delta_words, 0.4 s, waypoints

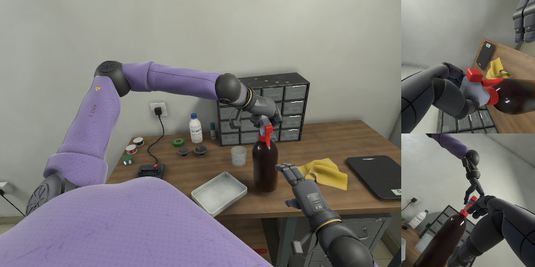R 186 444 414, -17 48 86, -9 -88 47, 83, tips 17 -11 104, 26 92 107, 7 92 107. L 163 333 571, 11 86 50, -99 10 5, 20, tips 19 -23 105, 26 -59 106, 7 -59 106. Camera 626, -6 52 85, 99 11 0

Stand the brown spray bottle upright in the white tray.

R left 1t500500500i500500500m500500500 L left 66 up 23 near 9 cw 8 close 15t503473489i500521490m500512496
